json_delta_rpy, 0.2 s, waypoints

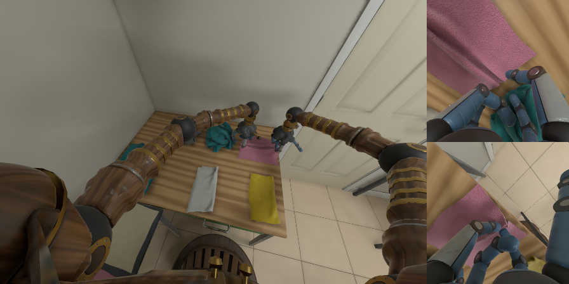R 786 -298 834, 0 0 -100, -100 6 0, 3, tips 0 -4 175, 146 0 157, -1 19 179, 26 0 113. L 798 -76 831, 0 0 -100, -100 5 0, 54, tips 0 37 179, -26 0 114, 0 -37 179, -55 0 179. Base. Head 11 49. Camera 116 12 1593, 64 12 -76, 18 -98 0

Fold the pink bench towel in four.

{"right": {"position": {"x": 0.1, "y": -0.1, "z": -0.1}, "rotation": {"roll": 0.0, "pitch": 0.0, "yaw": -0.2}, "grip": 0.00, "thumb": {"thumb_x": 0.0, "thumb_y": 7.6, "thumb_z": -5.6}, "index": {"index_x": 0.4, "index_y": 0.0, "index_z": 0.3}, "middle": {"middle_x": 0.5, "middle_y": -10.3, "middle_z": -5.3}, "ring": {"ring_x": -0.2, "ring_y": 0.0, "ring_z": -0.5}}, "left": {"position": {"x": 1.7, "y": -2.0, "z": -10.2}, "thumb": {"thumb_x": 0.0, "thumb_y": -0.5, "thumb_z": 0.2}, "index": {"index_x": 0.1, "index_y": 0.0, "index_z": 0.0}, "middle": {"middle_x": 0.0, "middle_y": 0.5, "middle_z": -0.2}, "ring": {"ring_x": -0.3, "ring_y": 0.0, "ring_z": -0.1}}, "base": {"forward": 0.1, "left": 0.0, "turn_left": 0.0}}
